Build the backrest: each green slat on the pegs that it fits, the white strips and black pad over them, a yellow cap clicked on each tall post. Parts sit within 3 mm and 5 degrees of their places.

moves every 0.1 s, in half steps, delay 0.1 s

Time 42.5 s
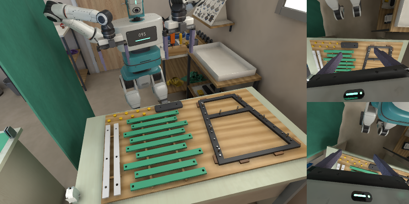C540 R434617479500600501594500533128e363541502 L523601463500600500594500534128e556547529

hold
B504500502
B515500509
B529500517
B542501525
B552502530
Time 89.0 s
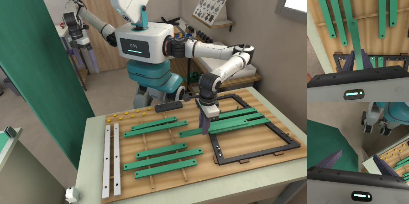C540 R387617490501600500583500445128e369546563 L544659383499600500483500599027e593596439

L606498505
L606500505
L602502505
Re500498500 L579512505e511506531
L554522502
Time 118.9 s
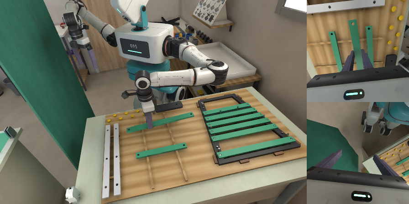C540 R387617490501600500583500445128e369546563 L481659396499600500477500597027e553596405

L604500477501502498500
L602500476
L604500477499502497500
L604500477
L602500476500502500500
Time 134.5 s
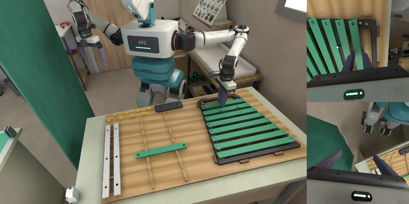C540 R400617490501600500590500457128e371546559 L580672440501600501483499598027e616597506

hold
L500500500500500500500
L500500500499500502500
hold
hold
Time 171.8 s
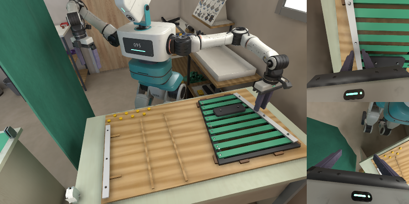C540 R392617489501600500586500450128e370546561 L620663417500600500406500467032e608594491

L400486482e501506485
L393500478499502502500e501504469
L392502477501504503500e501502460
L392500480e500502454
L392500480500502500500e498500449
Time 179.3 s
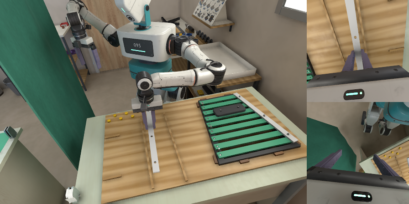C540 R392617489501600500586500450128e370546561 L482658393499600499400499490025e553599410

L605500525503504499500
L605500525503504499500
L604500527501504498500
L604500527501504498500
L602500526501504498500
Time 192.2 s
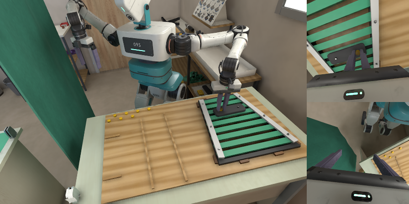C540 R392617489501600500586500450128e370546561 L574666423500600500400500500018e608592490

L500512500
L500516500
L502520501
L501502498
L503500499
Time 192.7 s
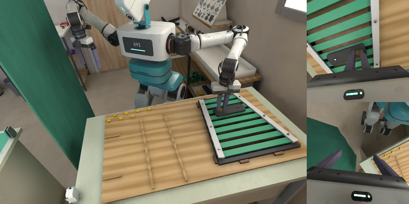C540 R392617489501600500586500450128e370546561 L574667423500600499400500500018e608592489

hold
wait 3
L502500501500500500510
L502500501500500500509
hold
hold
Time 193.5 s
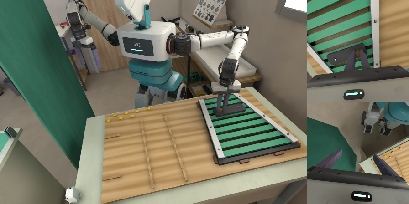C540 R392617489501600500586500450128e370546561 L574667423500600500400500500018e608592489

hold
hold
hold
L496482498
L489460496
L460458485
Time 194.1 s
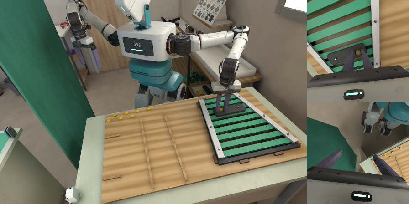C540 R392617489501600500586500450128e370546561 L574666423500600500400500500027e608591489

L427470471
L407484465
L400494466e485514389
L395500470
L394500477
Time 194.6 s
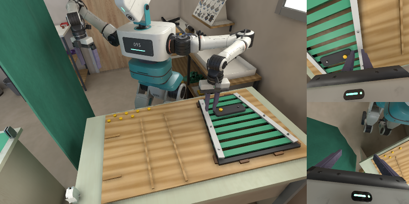C540 R392617489501600500586500450128e370546561 L555659416500600500400500500027e607593469

L394500486
L393500492
L393502501
L392500510
L394500520
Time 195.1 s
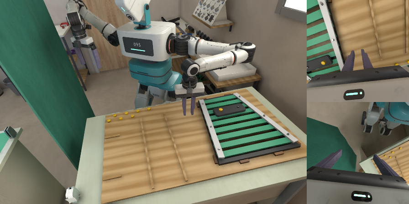C540 R392617489500600501586500450128e370546561 L525659412501600500400501500027e595596440

L396500528
L398500533e417506427
L399500536e407500433
L399500536
L399500536
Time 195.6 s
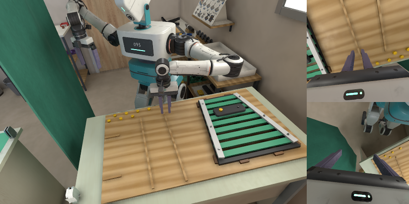C540 R392617489500600501586500450128e370546561 L497659420501600500400501500027e571598418

L398500533
L396500532
L397500530
L398500529
L407506525
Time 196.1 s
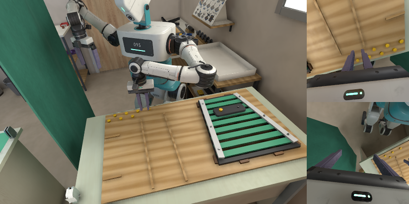C540 R392617489500600501586500450128e370546561 L469659429501600500400501500027e539600407

L418512521
L445520513
L471530507
L490536501
L497534501
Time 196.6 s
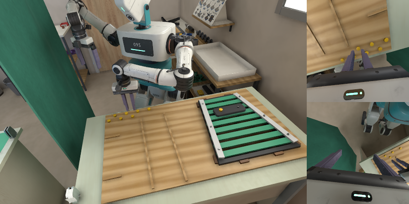C540 R392617489500600500586500450128e370546561 L450663433501600500400501500027e520602408

L500522500
hold
hold
hold
L503514499
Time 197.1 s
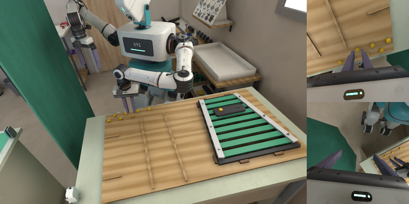C540 R392617489501600500586500450128e370546561 L450668433500600500400500500027e520605408

L503528499
L503530499
L500528500
L500526500
L500520500
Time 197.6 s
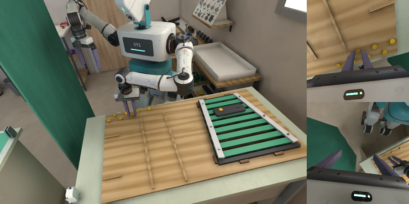C540 R392617489501600500586500450128e370546561 L450675433500600500400500500027e521608408

L500512500
hold
hold
L500500500500500500473
hold
hold
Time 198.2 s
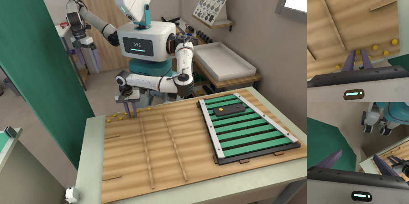C540 R392617489501600500586500450128e370546561 L450677433500600500400500500027e521610408

hold
hold
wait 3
L500476500e499482497
L503450499e500468496
L508426498
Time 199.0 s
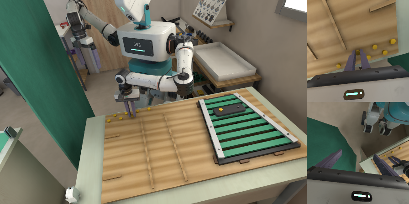C540 R392617489501600500586500450128e370546561 L450673433500600500400500500018e521608408

L522416494
L552436483
L582470474
L599492469
L601498469
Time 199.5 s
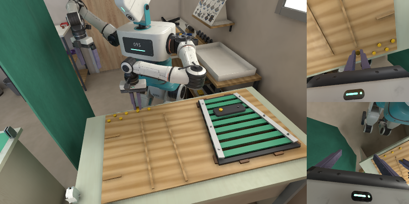C540 R392617489501600500586500450128e370546561 L464658429499600500400499500018e532600407

L601500469
L601502469
L601502469
L601500469
L600500470
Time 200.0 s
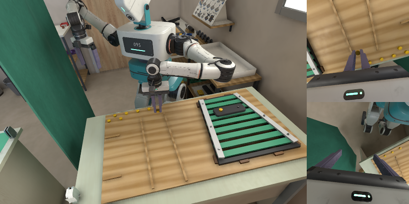C540 R392617489501600500586500450128e370546561 L492659421499600500400499500018e564600414

L600500470
L602500471
L601500473
L602500480
L604500488
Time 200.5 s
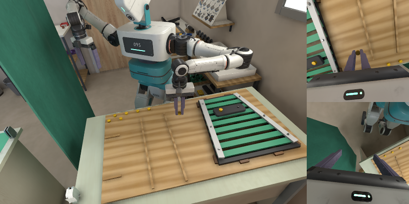C540 R392617489501600500586500450128e370546561 L520658413499600500400499500018e590597433

L607500497
L605500505e551486598
L605500512e540494599
L604500513
L606500510
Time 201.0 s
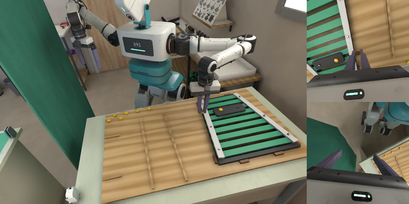C540 R392617489501600500586500450128e370546561 L549659414499600500400499500018e605593461

L605500505
L605500500
L606500498e503498554
L606500494e501502544
L605500491e501502532
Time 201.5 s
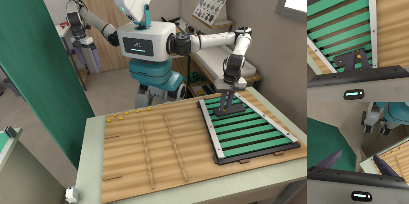C540 R392617489501600500586500450128e370546561 L578659415499600500400499500018e608591482

L606500489e500502521
L605500487
L605500487
L602500487
L600502488e500502487
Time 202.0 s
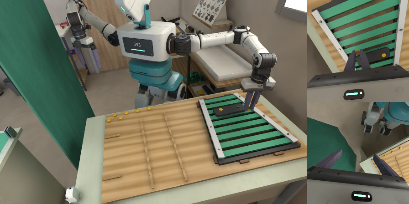C540 R392617489501600500586500450128e370546561 L607658412499600500400499500018e608591487

L594504487e501510482
L568516492
L540526494
L518530496
L506530497
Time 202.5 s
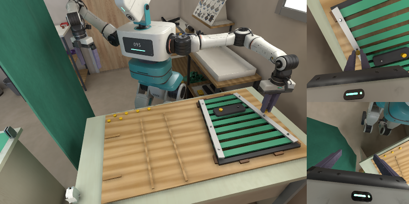C540 R392617489501600500586500450128e370546561 L625663410500600500400500500018e608593483

L501520498
hold
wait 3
L498500499
hold
L498502499
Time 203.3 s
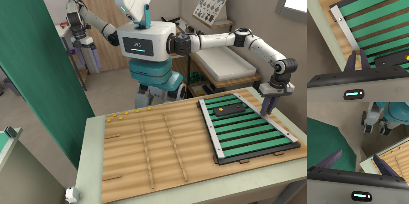C540 R392617489501600500586500450128e370546561 L625666409500600500400500500018e608593483

hold
L500506500
L500510500
L500512500
L500512500
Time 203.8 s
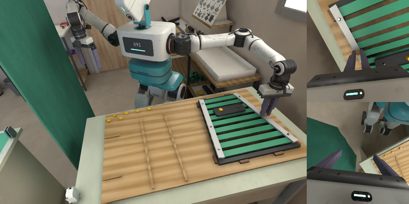C540 R392617489501600500586500450128e370546561 L625668409500600500400500500018e608593482

L500512500
L500510500
L500516500
L500520500
hold
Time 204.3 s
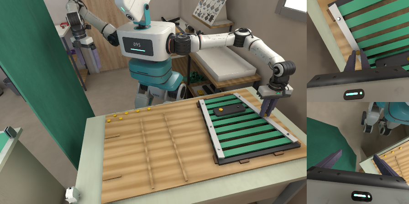C540 R392617489501600500586500450128e370546561 L625669409500600499400500500018e608593482

L501502498
hold
hold
hold
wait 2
L500500500
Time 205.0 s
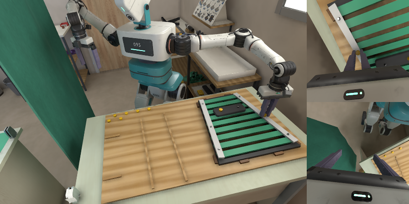C540 R392617489501600500586500450128e370546561 L625669409500600500400500500018e608593482

hold
hold
hold
L500500500500500500510
L500500500500500500509
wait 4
L500498500
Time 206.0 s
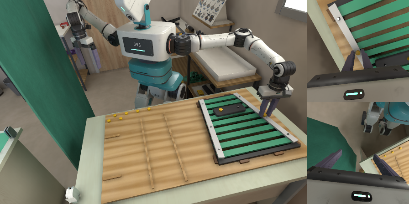C540 R392617489501600500586500450128e370546561 L625669409500600500400500500027e608593482

L498480499
L491458500
L461454504
L425460507e500496516
L402476508
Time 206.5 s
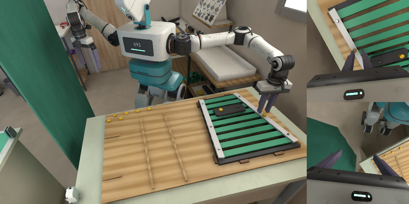C540 R392617489501600501586500450128e370546561 L620661410500600500400500500027e608591484

L394492511
L391500511
L390502510e500502496
L388502510e501510482
L391500509
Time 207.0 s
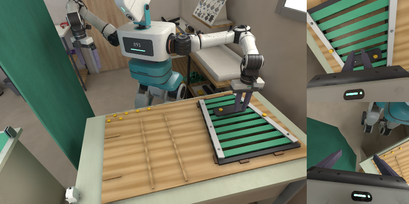C540 R392617489501600501586500450128e370546561 L590659412501600500400501500027e608590486

L391500507
L390500506
L389500503
L389500499e489514424
L390502497
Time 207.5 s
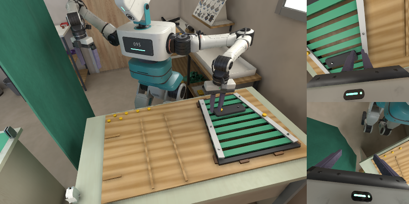C540 R392617489501600501586500450128e369545561 L560659414501600500400501500027e608591474

L390500493
L390500493
L390500493
L392500498
L391500504
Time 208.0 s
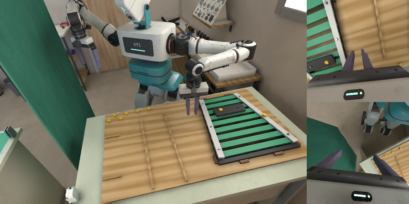C540 R392617489500600500586500450128e370546561 L530659412501600500400501500027e599595447

L391500516
L393500526e422508417
L396500532e418506426
L398498538
L398500540
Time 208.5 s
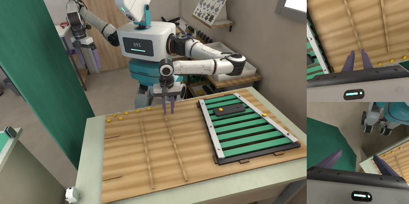C540 R392617489500600501586500450128e370546561 L501659418501600500400501500027e578598422

L397500539
L397500539
L397500539
L398500540
L398500540501500503500
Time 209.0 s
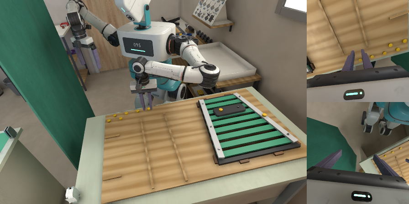C540 R392617489500600501586500450128e370546561 L472659429501600500400501500027e546601408

L397500539
L397500539
L407504536
L422512530
L447522519
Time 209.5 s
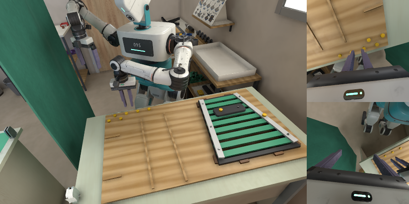C540 R392617489500600501586500450128e370546561 L446659439501600500400501500027e515601408

L472530510
L491536504
L499534502
L500520500
L500508500
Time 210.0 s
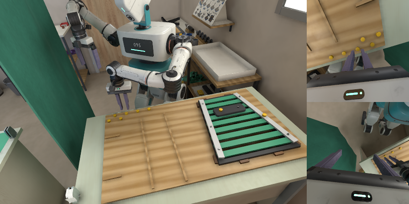C540 R392617489501600501586500450128e370546561 L440668441500600500400500500027e508605411

hold
hold
L501514498
L500526496
L500530496
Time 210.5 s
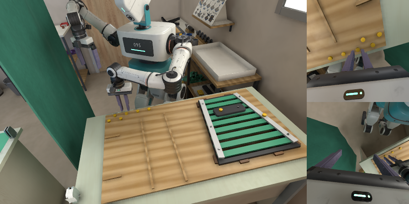C540 R392617489501600500586500450128e370546561 L440670441500600500400500500027e509607411

L501528498
L500526500
L500522500
L500512500
hold
